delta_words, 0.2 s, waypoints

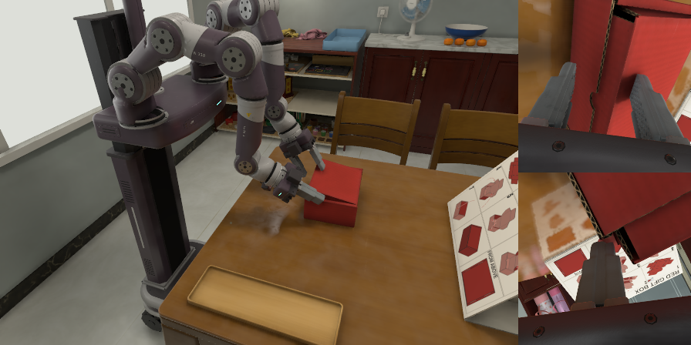R 150 553 742, 86 49 -14, 32 -31 90, 0. L 153 549 892, 51 85 -17, 80 -53 -28, 55. Base. Camera 1432, -1 53 85, 100 3 0

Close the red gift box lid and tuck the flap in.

R left 1 down 9 tipleft 2 open 1 L left 1 down 7 tipaway 0 close 1 B500500500
